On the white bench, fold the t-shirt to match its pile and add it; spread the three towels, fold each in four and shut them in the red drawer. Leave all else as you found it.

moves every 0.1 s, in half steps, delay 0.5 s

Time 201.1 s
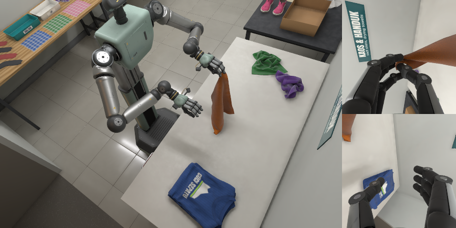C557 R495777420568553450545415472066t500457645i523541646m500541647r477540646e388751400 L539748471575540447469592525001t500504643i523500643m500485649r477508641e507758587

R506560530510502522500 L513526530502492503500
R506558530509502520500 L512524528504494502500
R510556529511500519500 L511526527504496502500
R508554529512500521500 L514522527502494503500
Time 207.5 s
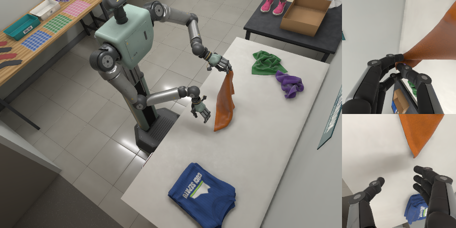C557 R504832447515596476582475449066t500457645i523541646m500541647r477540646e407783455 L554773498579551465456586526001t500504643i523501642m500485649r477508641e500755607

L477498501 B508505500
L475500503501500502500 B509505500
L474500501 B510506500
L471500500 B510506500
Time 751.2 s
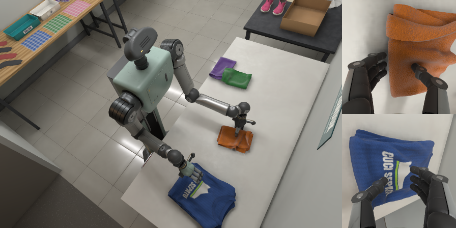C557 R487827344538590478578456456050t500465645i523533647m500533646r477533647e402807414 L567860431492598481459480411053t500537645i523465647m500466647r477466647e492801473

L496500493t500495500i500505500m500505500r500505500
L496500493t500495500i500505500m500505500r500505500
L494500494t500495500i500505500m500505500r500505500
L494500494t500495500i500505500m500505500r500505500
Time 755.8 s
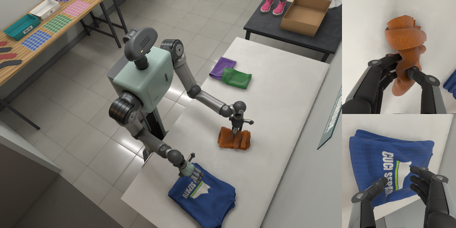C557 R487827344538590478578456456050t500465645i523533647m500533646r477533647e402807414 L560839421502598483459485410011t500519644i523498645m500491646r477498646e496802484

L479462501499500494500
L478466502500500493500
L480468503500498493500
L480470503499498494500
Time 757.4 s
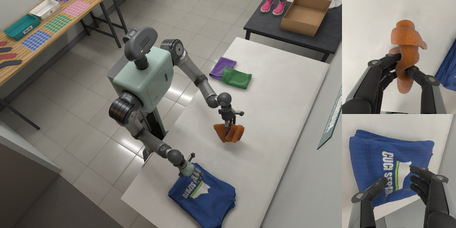C557 R487827344538590478578456456050t500465645i523533647m500533646r477533647e402807414 L549817422518597483459491409011t500519644i523498645m500490646r477498646e508798501

hold
hold
B498500500
B492499500
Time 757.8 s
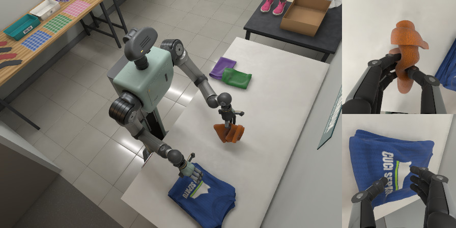C557 R487827344538590478578456456050t500465645i523533647m500533646r477533647e402807414 L549817422518597483459491409011t500519644i523498645m500490646r477498646e508798501

B484499499
B476498499
B469497499
B461496499
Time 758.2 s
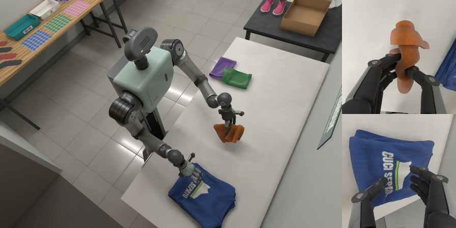C557 R487828344538590478578456456050t500465645i523533647m500533646r477533647e402807414 L549817422518597483459491409011t500519644i523498645m500490646r477498646e508798501

B455496498
B449496498
B444496498
B439495498
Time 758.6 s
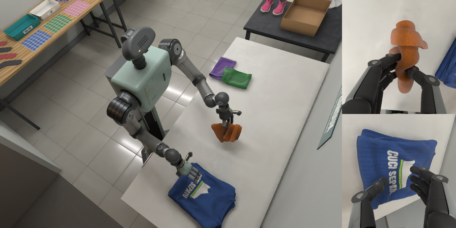C557 R478828348538590478578456456050t500465645i523533647m500533646r477533647e393806419 L540817426518597483458491410011t500519644i523498645m500490646r477498646e499798505

B436495497
B434495497
B431494497
B428494498
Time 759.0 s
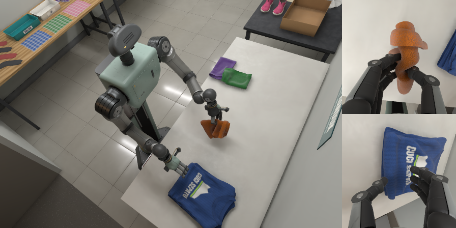C557 R461828356538590478578456455050t500465645i523533647m500533646r477533647e374806429 L524817433518597483458491410011t500519644i523498645m500490646r477498646e480798515

B429494498
B429494497
B431494497
B432494498
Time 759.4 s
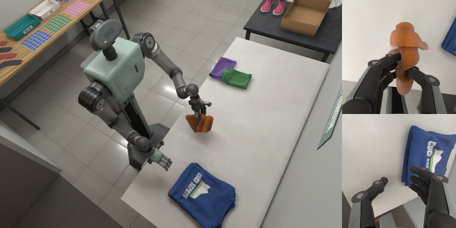C557 R432828370538590478578456455050t500465645i523533647m500533647r477533647e348807442 L495817447517597482457491410011t500519644i523498645m500490646r477498646e455798527

B437495498
B440495498
B444496498
B451496498
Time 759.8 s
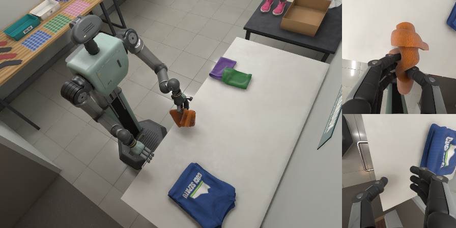C557 R403827385538590477577456454050t500465645i523533647m500533647r477533647e320807457 L467817461518597482456491410011t500519644i523498645m500490646r477498646e428798541

B458496498
B464497498
B471498499
B478498499
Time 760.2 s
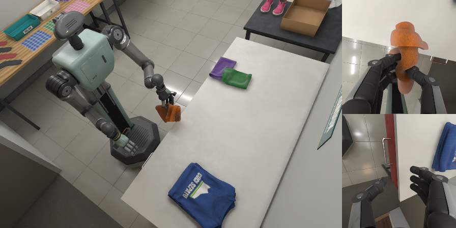C557 R382827395538590477577456454050t500465645i523533647m500533646r477533647e296807469 L446817471517597482456491411011t500519644i523498645m500490646r477498646e405799553

B485498500
B493499500
hold
hold
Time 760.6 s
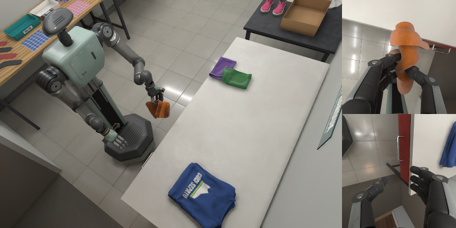C557 R364827404538590477577456453050t500465645i523533647m500533646r477533647e282807477 L429817480517597482455491411011t500519644i523498645m500490646r477498646e391799560

hold
hold
hold
hold
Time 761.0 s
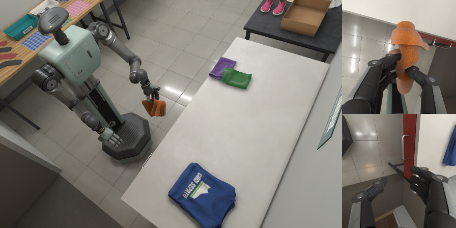C557 R360827406538590477576456453050t500465645i523533647m500533647r477533647e278807479 L425817482517597482455491411011t500519644i523498645m500490646r477498646e387799562

hold
hold
hold
hold
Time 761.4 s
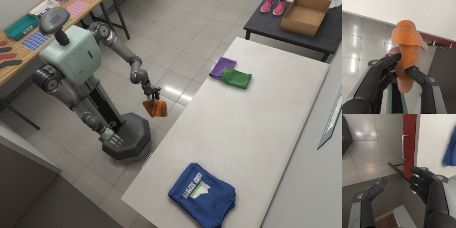C557 R361827406537590477577456453050t500465645i523533647m500533646r477533647e278807479 L425817482517597482455491411011t500519644i523498645m500490646r477498646e387798562

hold
hold
hold
hold
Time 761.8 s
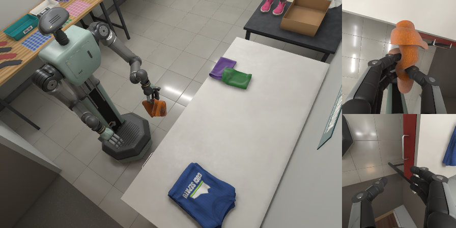C557 R361828406537590477577456453050t500465645i523533647m500533647r477533647e278807479 L425817482517597482455491411011t500519644i523498645m500490646r477498646e387799562

hold
hold
hold
hold
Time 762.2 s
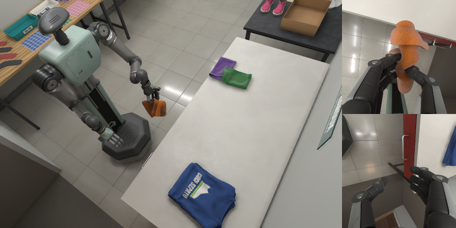C557 R361827406537590477577456453050t500465645i523533647m500533646r477533647e278807479 L425817482517597482455491411011t500519644i523498645m500490646r477498646e387798562

hold
hold
hold
hold
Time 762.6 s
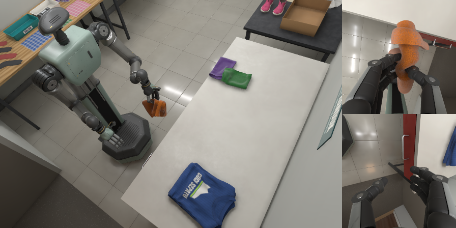C557 R361827406537590477577456453050t500465645i523533647m500533646r477533647e278807479 L425817482517597482455491411011t500519644i523498645m500490646r477498646e387798562

hold
hold
hold
hold
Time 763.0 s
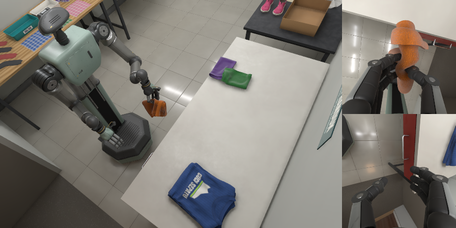C557 R361827406537590477577456453050t500465645i523533647m500533646r477533647e278807479 L425817482517597482455491411011t500519644i523498645m500490646r477498646e387798562

R498500501
R499510503498500497500t500504500i500497500m500497500r500497500
R501522504496502493500t500505499
R502532506493502493500t500501500i500499500m500499500r500499500
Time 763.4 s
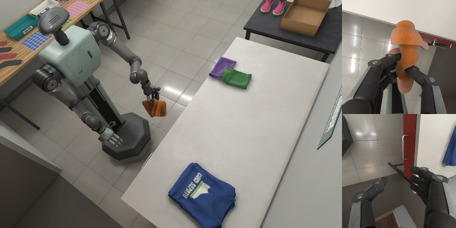C557 R361827406537590477577456453050t500465645i523533647m500533647r477533647e278807479 L425817482517597482455491411011t500519644i523498645m500490646r477498646e387798562

R502536506493502493500t500502500i500499500m500499500r500499500
R504538507493502490500t500508498i500496499m500496499r500496499
R506540506492502488500t500501500i500499500m500499500r500499500
R509544506491502489500
R511548505491502489500t500497501
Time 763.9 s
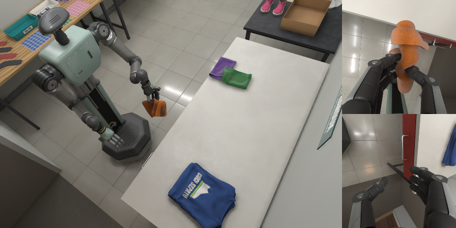C557 R361831407540588475575453453045t500468645i523531647m500531647r477531647e273806480 L425817482517597482455491411011t500519644i523498645m500490646r477498646e387798562

R513548506489502488500
R513548506490502485500
R515548504488502486500
R518548505488504486500
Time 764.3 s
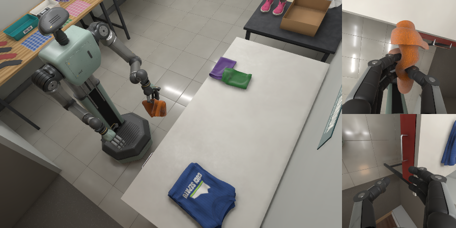C557 R363840407545584469571445455040t500471644i523529646m500529646r477529646e264805480 L425817482517597482455491411011t500519644i523498645m500490646r477498646e387798562

R519550504488504486500
R518548502489502488500
R520544501491502489500
R524544501493502490500
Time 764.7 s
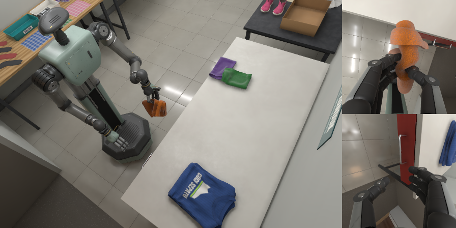C557 R366850408552577462564436459043t500469645i523530647m500530646r477530647e260804480 L425817482517597482455491411011t500519644i523498645m500490646r477498646e387798562

R529542500494502492500
R531540496494500492500
R532538493494500494500
R533534492494502494500
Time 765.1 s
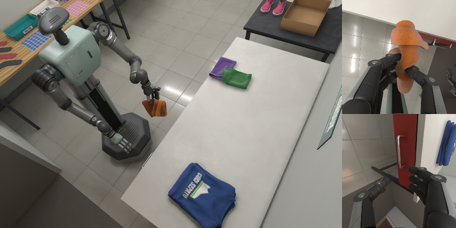C557 R371862408558567455556426463043t500469645i523530647m500530646r477530647e262804481 L425817482517597482455491411011t500519644i523498645m500490646r477498646e387798562

R532530493496502493500
R532528493496502493500
R529524493497500495500
R527522494497500495500
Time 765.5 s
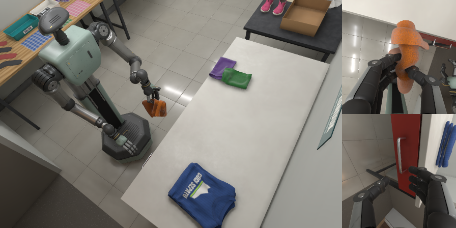C557 R377870408562562452552422466043t500469645i523530647m500530646r477530647e269806479 L425817482517597482455491411011t500519644i523498645m500490646r477498646e387798562

R524518493497500495500
R521514496498502497500
R511508498
R503502501499500498500
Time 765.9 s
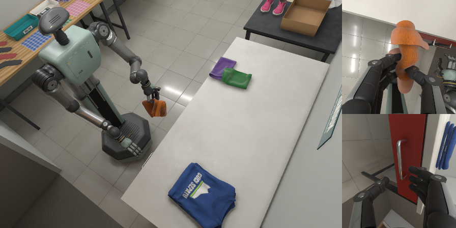C557 R386878405564557448548418469043t500469645i523530647m500530646r477530647e277807476 L425817482517597482455491411011t500519644i523498645m500490646r477498646e387798562

hold
hold
hold
hold
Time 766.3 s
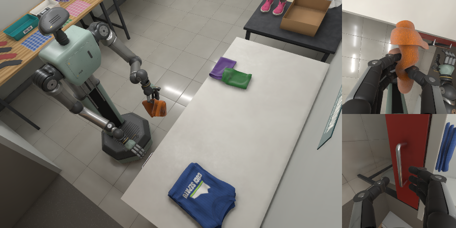C557 R390881404565555447546416470043t500469645i523530647m500530646r477530647e282807474 L425817482517597482455491411011t500519644i523498645m500490646r477498646e387798562

hold
hold
hold
R504502495t500501500i500499500m500499500r500499500
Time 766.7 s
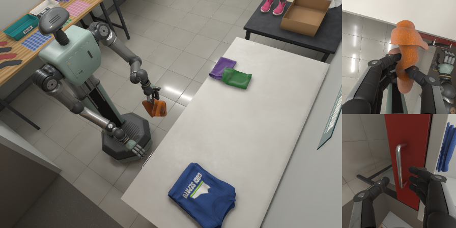C557 R390881404565554447545416470043t500469645i523530647m500530646r477530647e282807474 L425817482517597482455491411011t500519644i523498645m500490646r477498646e387798562

R511508491t500505500i500496500m500496500r500496500
R517512486i500495500m500495500r500495500
R521514484500498500500t500505500i500495500m500495500r500495500
R521514481t500504500i500496500m500495500r500496500
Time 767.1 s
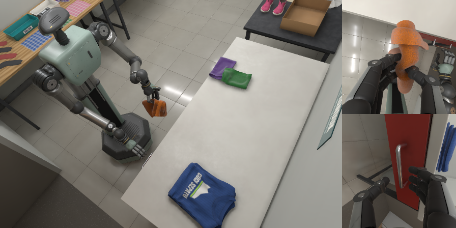C557 R390881404565554447545416470043t500469645i523530647m500530646r477530647e282807474 L425817482517597482455491411011t500519644i523498645m500490646r477498646e387798562

R521516481t500506499m500498500
R519516482t500501500i500499500r500499500
R519514482503498501500t500503500i500499500m500499500r500499500
R516510484t500499500
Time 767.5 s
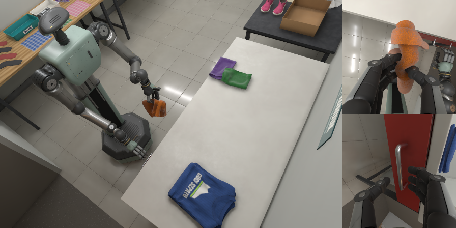C557 R394884401565554447546416470035t500473645i523525647m500526646r477526647e287808470 L425817482517597482455491411011t500519644i523498645m500490646r477498646e387798562

R512508489
R507504496
hold
hold
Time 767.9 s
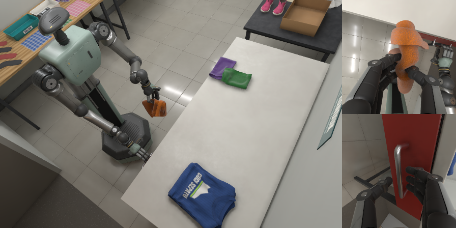C557 R398888398566554448546416470029t500477645i523523646m500523646r477523646e294807465 L425817482517597482455491411011t500519644i523498645m500490646r477498646e387798562

hold
hold
Ri500499500r500499500
Rt500504500i500496500m500496500r500496500
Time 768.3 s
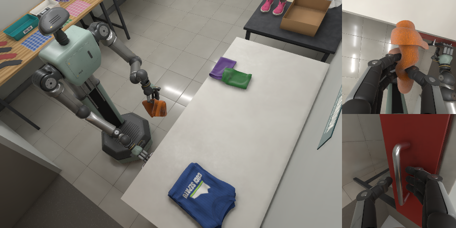C557 R400889395566555448546416470029t500476645i523523646m500522646r477523646e297807462 L425817482517597482455491411011t500519644i523498645m500490646r477498646e387798562

Ri500495500r500495500
Rt500504500m500495500
Rt500504500i500495500m500495500r500495500
Rt500504500i500495500m500496500r500495500
Rt500504500i500495500m500495500r500495500
Rt500504500i500495500m500495500r500495500
Rt500504500i500495500r500495500
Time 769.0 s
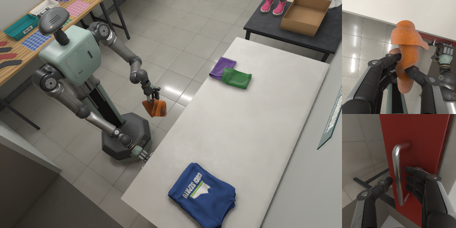C557 R400889395566555448546417470023t500478645i523519646m500520646r477519646e297807462 L425817482517597482455491411011t500519644i523498645m500490646r477498646e387798562

Rt500504500i500495500m500495500r500495500
Rt500504500i500495500m500495500r500495500
Rt500504500i500495500m500495500r500495500
Rt500504500i500495500m500495500r500495500
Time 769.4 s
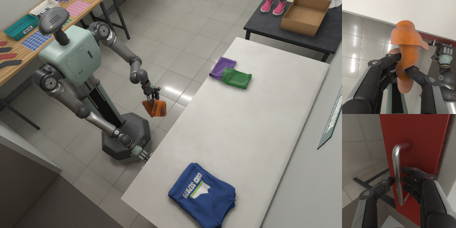C557 R400889396566555448546417470014t500482645i523514647m500514646r477514646e297807462 L425817482517597482455491411011t500519644i523498645m500490646r477498646e387798562

Rt500504500m500496500
Rt500504500m500497500
Rt500504500
Rt500503500m500499500
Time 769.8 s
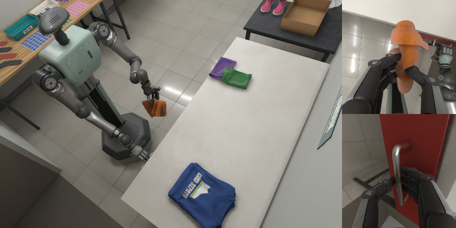C557 R400889396566555448546417470005t500487645i523508647m500509647r477509647e297807462 L425817482517597482455491411011t500519644i523498645m500490646r477498646e387798562

Rt500505498i500497499m500496499r500496499
Rt500514493i500492497m500490496r500492497
Rt500522487i500487494m500486493r500487494
Rt500522487m500485493
R498498501r500488494
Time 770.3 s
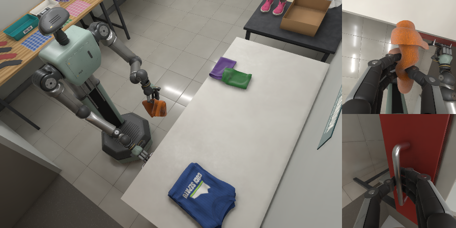C557 R400889395566555448546417470000t500491645i523504646m500506647r477504647e297807462 L425817482517597482455491411011t500519644i523498645m500490646r477498646e387798562

Ri500494497r500490495
hold
hold
hold
hold
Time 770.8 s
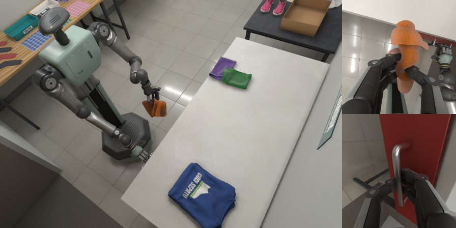C557 R401890395566555449546417470000t500494643i523497644m500506647r477500645e297807462 L426817482517597482455491411011t500519644i523498645m500490646r477498646e387798562

R492496506
R488496508
R482496512
R475496517
R470496520
R467496522
R463496524
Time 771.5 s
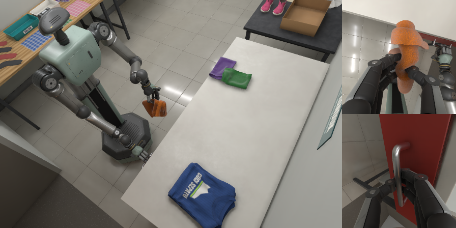C557 R401890395566555449546416470000t500494643i523497644m500506647r477500645e297807462 L426817481517597482455491411011t500519644i523498645m500490646r477498646e387798562

R458496528
R455496530
R451496531
R449496532
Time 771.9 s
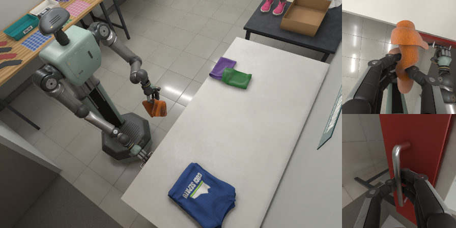C557 R396890399566555449546416470000t500494643i523497644m500506647r477500645e292807465 L426817482517597482455491411011t500519644i523498645m500490646r477498646e387798563

R447498533
R446498534
R444496535
R444496535
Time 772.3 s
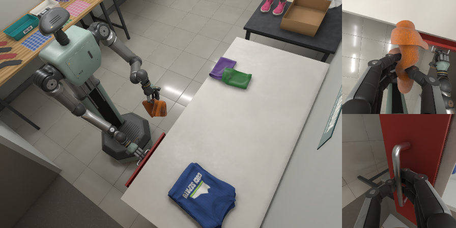C557 R388890404566555449546417470000t500494643i523497644m500506647r477500645e284808470 L426817482517597482455491411011t500519644i523498645m500490646r477498646e387798562

R444498535
R446498534
R446498534
R447498533
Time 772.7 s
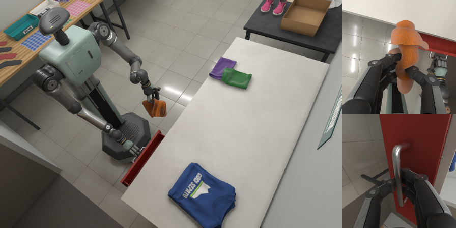C557 R380890410566555449546417470000t500494643i523497644m500506647r477500645e275807476 L426817482517597482455491411011t500519644i523498645m500490646r477498646e387798562

R449498532
R451498528
R455498526
R458498523
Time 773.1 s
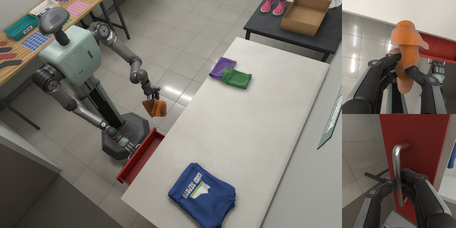C557 R369890417566555449546416470000t500494643i523497644m500506647r477500645e267805481 L426817482517597482455491411011t500519644i523498645m500490646r477498646e387798562

R461498521498502501500
R466498518
R469498516r500490495
R476498511
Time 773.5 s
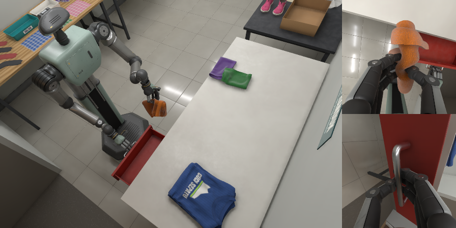C557 R362890422566555449546416470000t500494643i523497644m500506647r477500645e260803485 L426817482517597482455491411011t500519644i523498645m500490646r477498646e387798562

R479498509
Ri500495498
hold
hold
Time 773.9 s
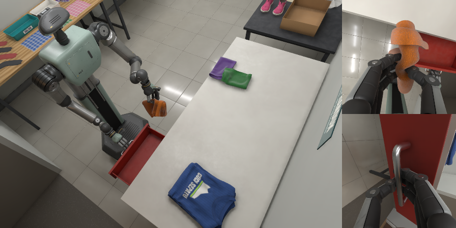C557 R357890425566555448546416470000t500495643i523497644m500506648r477500645e257801488 L426817482517597482455491411011t500519644i523498645m500490646r477498646e387798562

R488498503
R484498506
R481498508
R479498509
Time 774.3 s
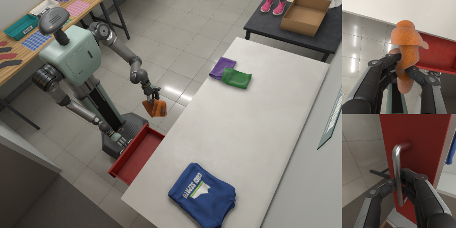C557 R356890426566555448546416470000t500495643i523497644m500506648r477500645e256800488 L426817482517597482455491411011t500519644i523498645m500490646r477498646e387798562

R478498510
R478498510
R478498510
R479498509
R479498509
R479496509
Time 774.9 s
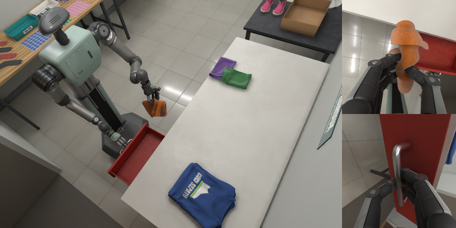C557 R354890427566555448546416470000t500495643i523497644m500506648r477500645e254800489 L426817482517597482455491411011t500519644i523498645m500490646r477498646e387798562

R479496509
R479498509
R478498510
R478498510
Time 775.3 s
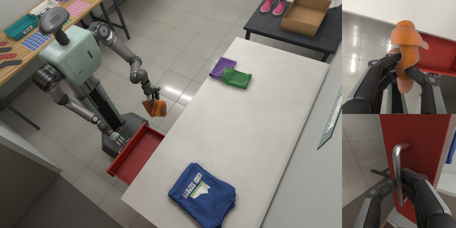C557 R352890429566555448546416470000t500495643i523497644m500506648r477500645e253799490 L426817482517597482455491411011t500519644i523498645m500490646r477498646e387798562

R478498510
R479498509
R479498509
R478498510
